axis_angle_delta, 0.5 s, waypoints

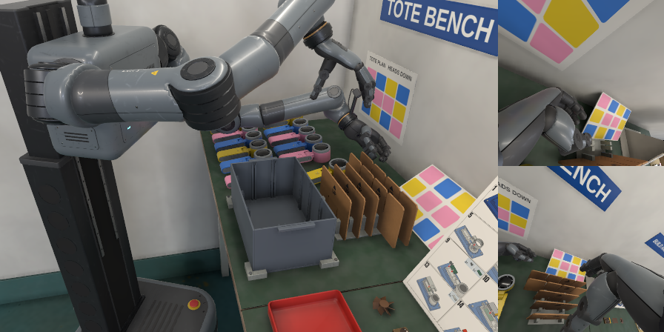R 586 88 1108, 0 0 -100, 100 0 0, 96, tips 17 -13 122, 29 106 124, 6 107 125, -18 107 121. L 720 271 881, 26 -95 -17, -78 -31 54, 25, tips 17 -26 123, 25 -68 124, 6 -68 124, -13 -40 67. Base. Camera 565 -767 1403, -19 84 -50, 98 22 -1

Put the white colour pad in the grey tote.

right position: 0.0 0.0 0.0
left position: 8.5 -3.5 -3.6; rotation: -0.48 0.65 0.59 23.4; gripper: 2.6; thumb: 0.0 -0.1 0.0; index: 0.0 0.1 0.0; middle: 0.0 0.0 0.0; ring: 0.0 0.0 0.0
base: 0.0 0.0 0.0
